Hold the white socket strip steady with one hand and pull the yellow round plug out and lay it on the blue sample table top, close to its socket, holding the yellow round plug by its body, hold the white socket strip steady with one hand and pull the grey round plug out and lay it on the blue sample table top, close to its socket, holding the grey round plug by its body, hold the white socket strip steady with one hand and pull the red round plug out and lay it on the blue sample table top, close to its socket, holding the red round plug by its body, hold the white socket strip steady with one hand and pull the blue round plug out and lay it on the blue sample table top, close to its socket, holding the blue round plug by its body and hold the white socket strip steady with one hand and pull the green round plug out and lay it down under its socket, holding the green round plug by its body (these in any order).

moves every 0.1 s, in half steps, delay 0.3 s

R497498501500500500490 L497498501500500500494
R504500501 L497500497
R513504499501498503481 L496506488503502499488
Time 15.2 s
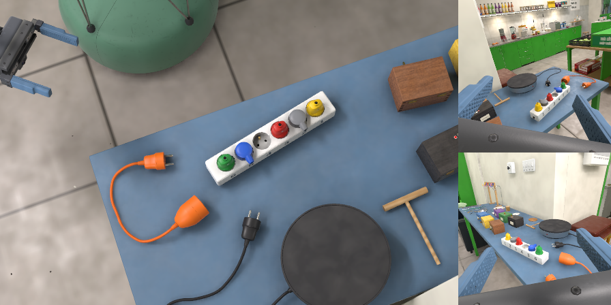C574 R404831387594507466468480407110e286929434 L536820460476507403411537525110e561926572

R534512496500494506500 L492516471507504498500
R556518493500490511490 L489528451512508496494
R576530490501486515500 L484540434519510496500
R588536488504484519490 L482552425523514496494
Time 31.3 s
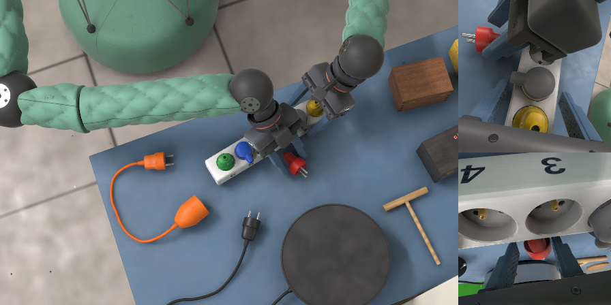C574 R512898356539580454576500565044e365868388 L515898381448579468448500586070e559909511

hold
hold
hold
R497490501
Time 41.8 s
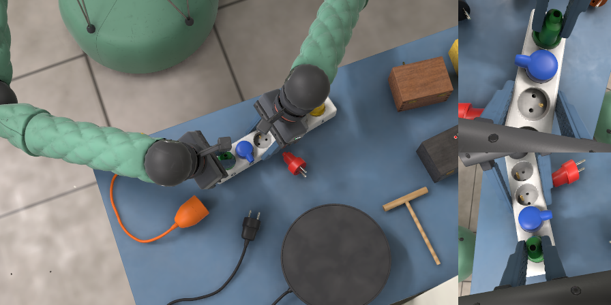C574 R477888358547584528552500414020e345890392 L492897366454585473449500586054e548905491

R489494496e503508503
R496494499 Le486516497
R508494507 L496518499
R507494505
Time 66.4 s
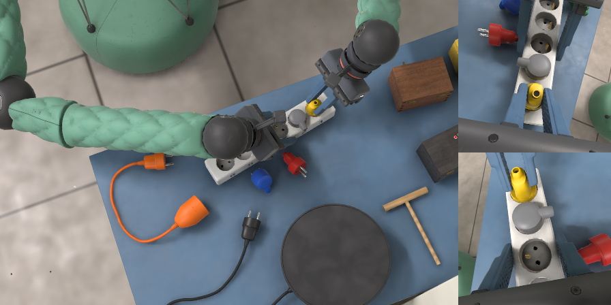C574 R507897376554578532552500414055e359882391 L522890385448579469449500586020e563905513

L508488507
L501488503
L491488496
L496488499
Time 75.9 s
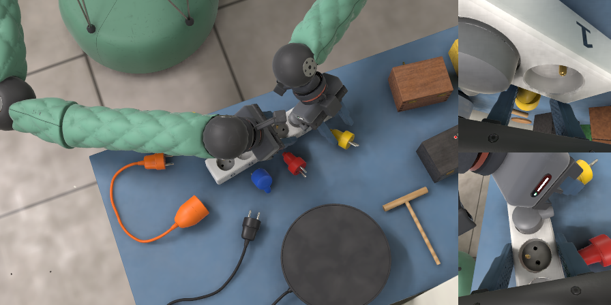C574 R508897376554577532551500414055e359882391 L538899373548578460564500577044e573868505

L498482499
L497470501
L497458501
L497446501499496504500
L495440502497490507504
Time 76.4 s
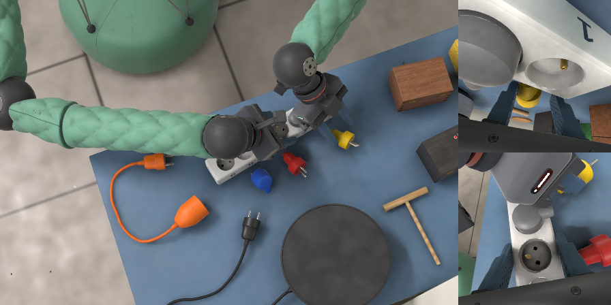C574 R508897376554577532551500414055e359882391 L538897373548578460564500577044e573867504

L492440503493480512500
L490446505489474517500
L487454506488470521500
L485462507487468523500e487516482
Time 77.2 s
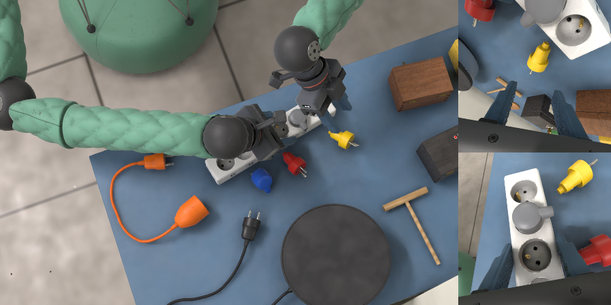C574 R508897376554577532552500414055e359882391 L535878374543583463540519590048e572865500

L470498510485468522500
L470500512488468521500
L467500513488468521500e490520492
L468502511487468523500e497504497
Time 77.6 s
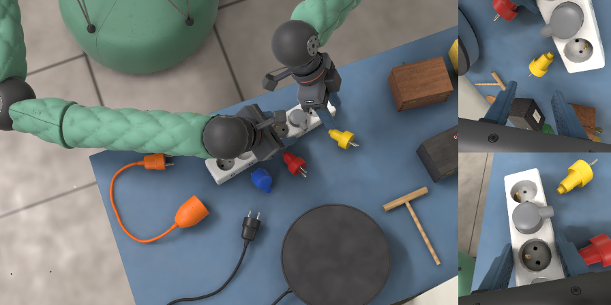C574 R508897376554577532551500414055e359882391 L531877376537586464515532593048e570870499

L470502512487470523500e498506499
L470500512487470523500
L470502512487468523500
L470500510487468523500
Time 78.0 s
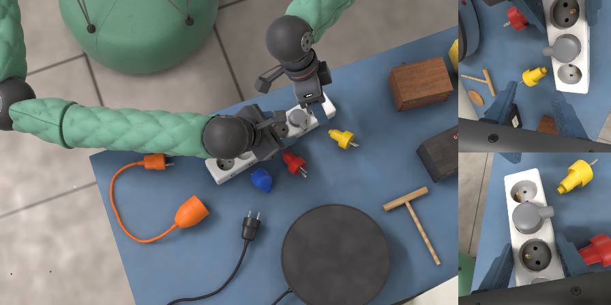C574 R508897376554577532552500414055e359882391 L525878378531588464488541591048e570871500

L476500508488468521500
L478500507487468523500
L478502507487468523500
L481500506485468522500
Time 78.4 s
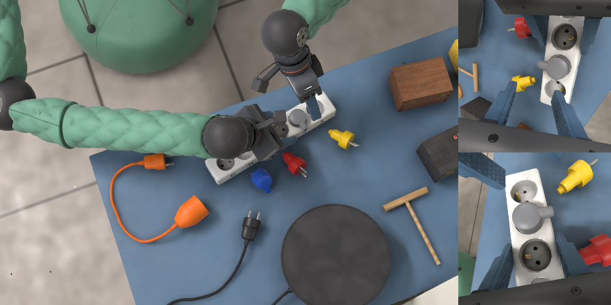C574 R508897376554577532552500414055e359882391 L519879380525589462462545581048e568877500

L483500504486468520500
L488500504487468523500
L490500503487470523500
L494500500487468523500
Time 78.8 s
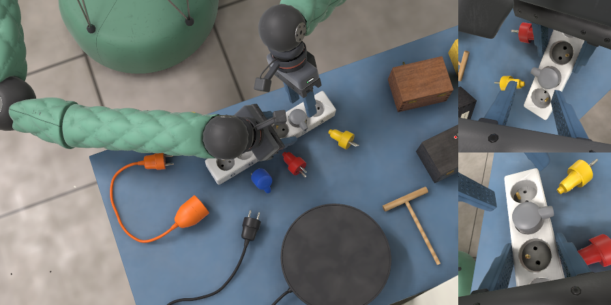C574 R508897376554577532552500414055e359882391 L516880381520589459438544565048e566883500

L494500498488468521500
L496500499488468521500e482542502
L496498500485468522500
L496498500485470522500
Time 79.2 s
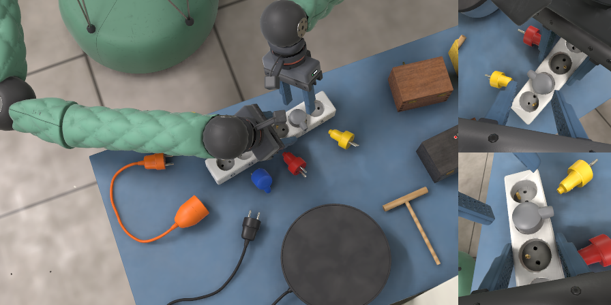C574 R508897376554577532552500414055e359882391 L514880382515588455419537545048e565889502

L496498499486468520500
L496496499488468521500
L496498499487470523500
L498496499487470523500
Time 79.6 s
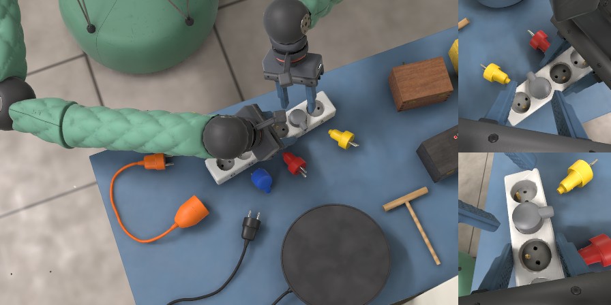C574 R508897376554577532552500414055e359882391 L514880381512585449406526522048e562897503

L498498499488468521500
L496496499487470518500
L496496499490476515500
L498496499493484512500
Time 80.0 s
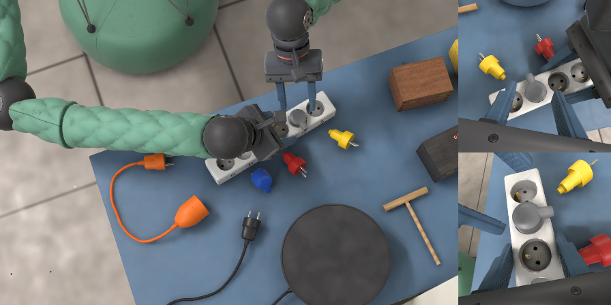C574 R508897376554577532552500414055e359882391 L514881381510583444401511499048e559903504

hold
hold
hold
L498502499
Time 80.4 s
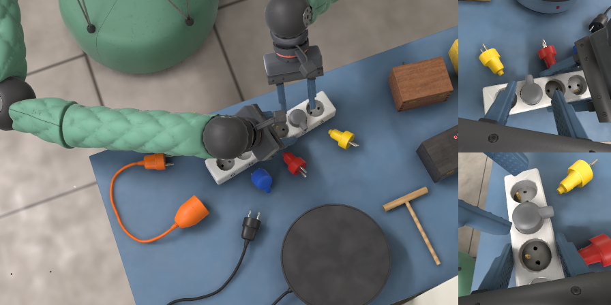C574 R508897376554577532552500414055e359882391 L514880380510580441401499483048e557907505

L497510497498498499500
L499524491
L501536487501498498500
L501536487501498498500
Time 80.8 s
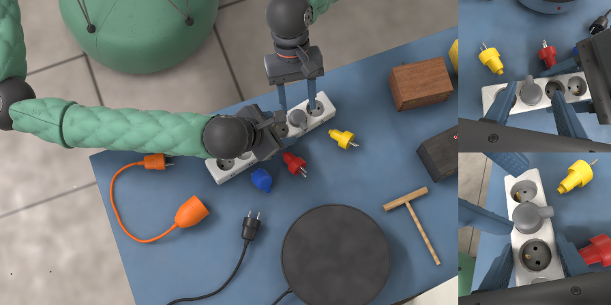C574 R508897376554577532552500414055e359882391 L514882380510580441402499483048e557907505

L497530490
L497518497
L498510499
L497504501
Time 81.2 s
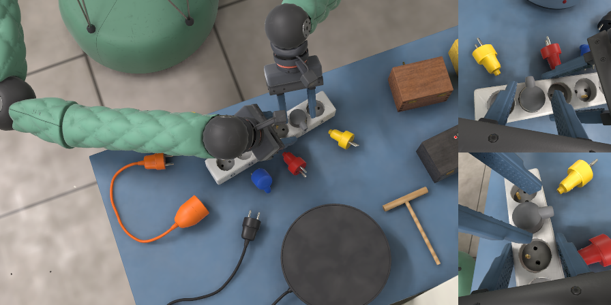C574 R508897376554577532552500414055e359882391 L514889377512580441402500481048e556910506

hold
hold
L499496502500500500460
L499496502500500500460
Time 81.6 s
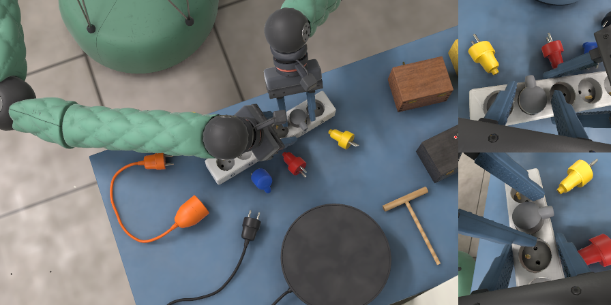C574 R508897376554577532552500414055e359882391 L514891377511580441402500481048e556911507

L497496501500500500460
L497496501500500500490
L497496501500500500490
L497496501500500500490
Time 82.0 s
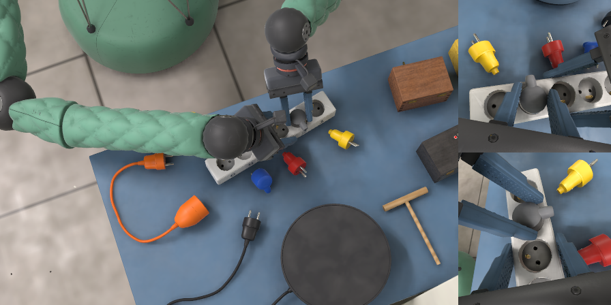C574 R508897376554577532552500414055e359882391 L514891377511580441402500481035e556911507

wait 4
R497504501 L497494501
R497508501 L497492501
R497514501 L497486501e491504490
R497516501 L497478501
R497518501 L497470501
L497462501
R499520504 L497458503
L499466504
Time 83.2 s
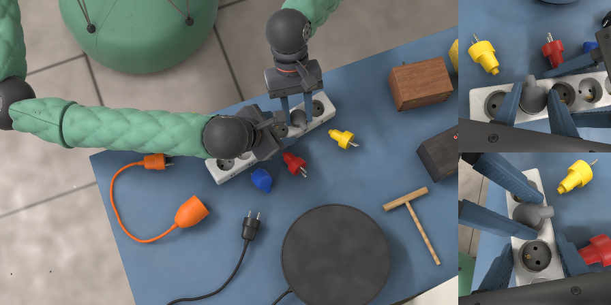C574 R508897376555577532551500414055e358882391 L515890377511580442402500481035e555911506

L499488502
hold
L498498499
hold
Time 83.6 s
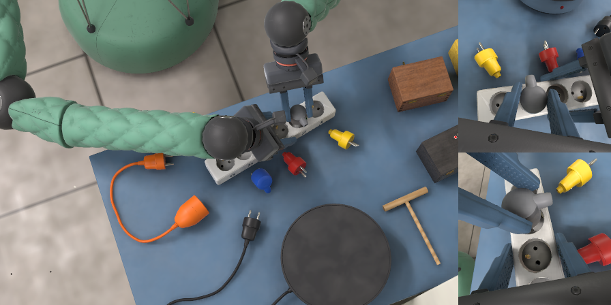C574 R507897376555577532551500414055e359882391 L514884378511580441402500481035e556908504

R499518504
L497488501
L497478501
R499516504 L498458499
R499514504 L500446500
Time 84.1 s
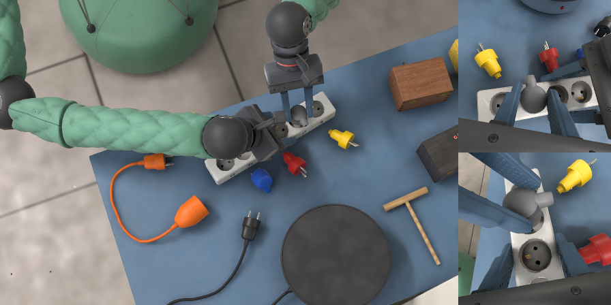C574 R507897376555577532551500414055e359882391 L514884377511580441402500481035e556908504

R499512504 L504446500
R499508504 L511456498
R499506504 L519474496502500501500
R499502504 L524486494507502503500
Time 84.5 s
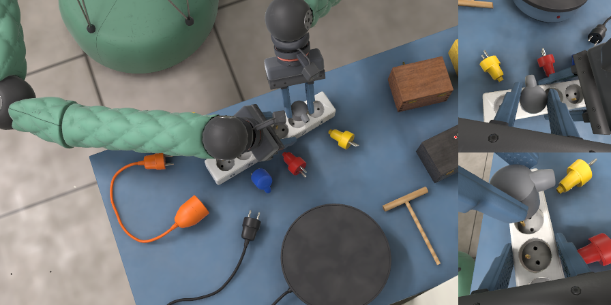C574 R507897376555577532551500414055e359882391 L515875377511580441402500481035e557904500

R499500504 L528496494518506505500
L530502490525510507500e508462479
L529508485532512512500e520436480
L526518482536512513500e524422481
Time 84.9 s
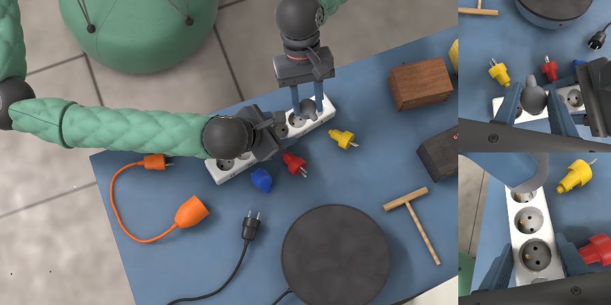C574 R507897376555577532551500414055e358882391 L520872376509583445401499483035e558900499

L523534479536514513500e517424477
L517550472536514513500e501444468
L508558469537514516500e489450455
L499556468537514514500e481446448
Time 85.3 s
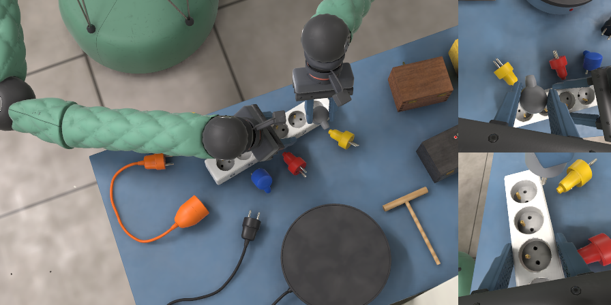C574 R507897376555577532551500414055e358882391 L526877372497594467401494491035e562885495

L495548473536512513500e478440445
L492542476534512513500e471440440
L490534481534514513500e466440438
L490528488536514513500e458442435
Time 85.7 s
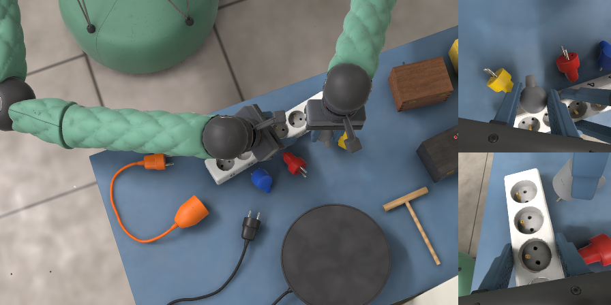C574 R508897376555577532551500414055e358882391 L527889365485599493401485498035e561873487

L491520495530510511500e460454442
L496514500522508509500e465464450
L497508501513506505500e473478469
L499504502e481484476
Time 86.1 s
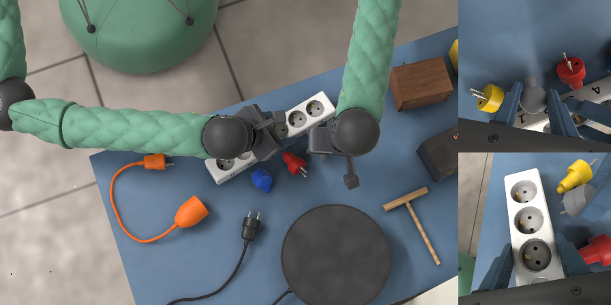C574 R508897376555577532551500414055e358882391 L526896362476595519403475502035e555861477

L497500501503500499500
hold
R499498502
hold
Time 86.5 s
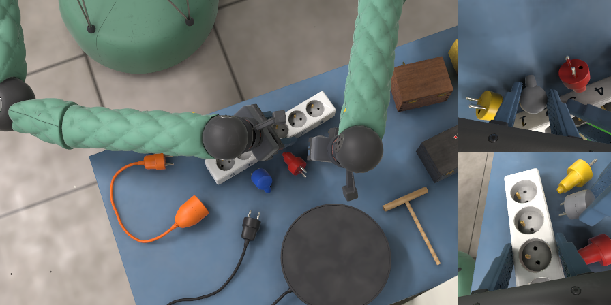C574 R508897376555577532551500414055e358882391 L526898362475593525404473503035e554857475

R499498502500500500515 L497498503500500500513
hold
L497496501
hold
hold
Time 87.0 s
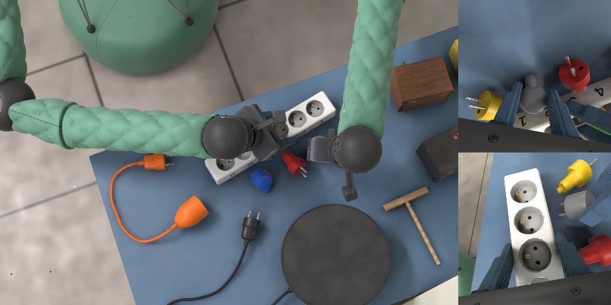C574 R508897376555577532551500414056e358882391 L525898362475593526404473503048e554857474

hold
R497488501 L497488501
R497478501 L497478501e488482487
R497458501 L497460501e490458486
R495442502 L499442504e492442486
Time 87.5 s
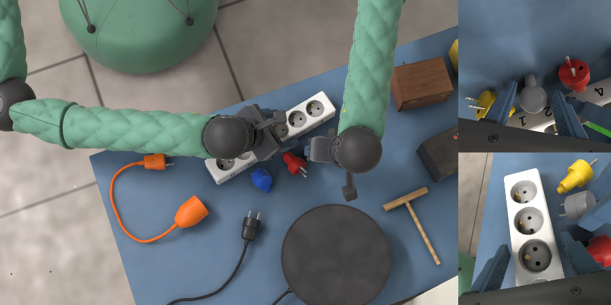C574 R508898376554577532551500414070e359882391 L525898362475593526404473503048e554857474

R490426505 L498428510e495434490
R481418506e510486497 L501420520e501428498
R463418512e490476492 L505416536e511438515
R446418518 L507416554e523436530
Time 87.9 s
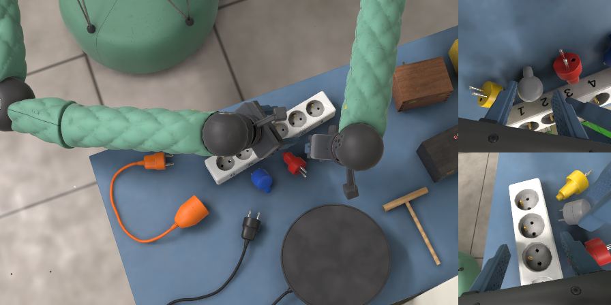C574 R507889376554577532551500414070e359877389 L525890362475593526404473503048e556845475

R428422522 L511426573e535448550
R419434527 L512434582
R422446524 L513448580e535480554
R434458522 L509458567e525468546
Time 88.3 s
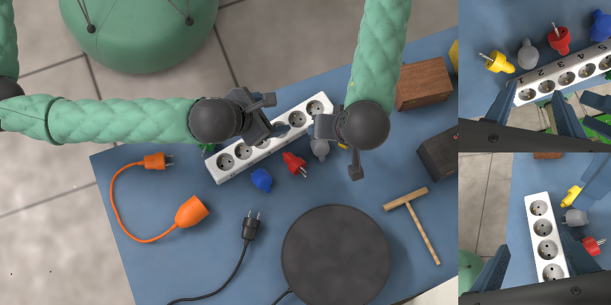C574 R499873379555577532551499414070e351871387 L527874371475593526404474503048e563830484

R451474516 L505472549e513474527
R467482509 L503482531e506490513
R485490505 L501492515
hold
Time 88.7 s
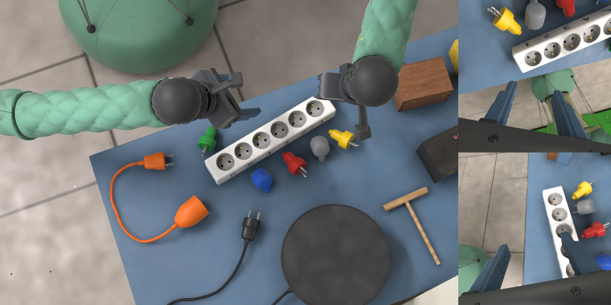C574 R485863383555577532551499414070e340869386 L530864386475594525404474503048e570823497

R497498501
hold
hold
hold
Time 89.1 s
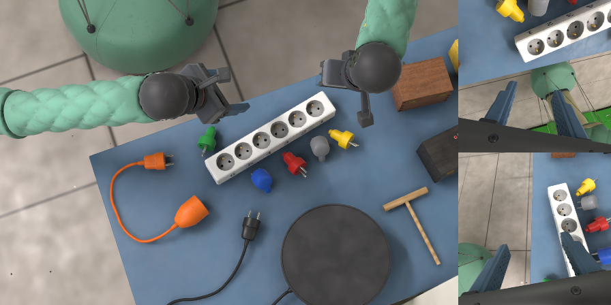C574 R483862384555577532551500414070e338869386 L530863388475593526404473503048e571823498

hold
L497496501
hold
hold
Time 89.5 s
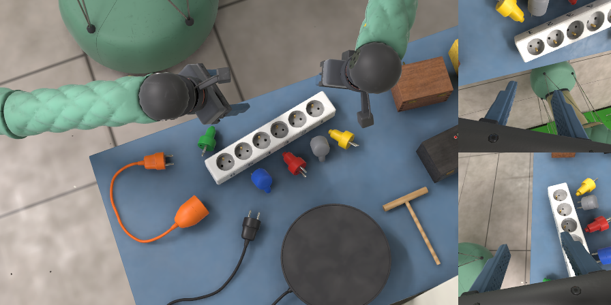C574 R482862384554577532551500414070e338869386 L530863388475593526404473503048e571823498

hold
hold
hold
hold
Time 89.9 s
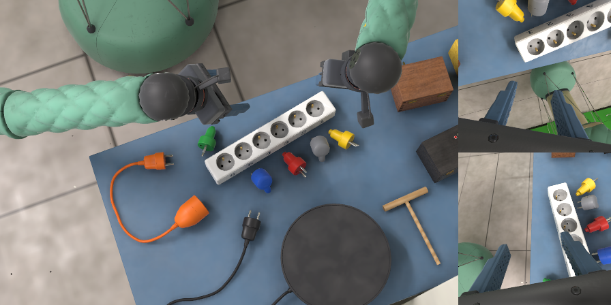C574 R482862384554577532551500414070e338869386 L530863388475593526404473503048e571823498

done
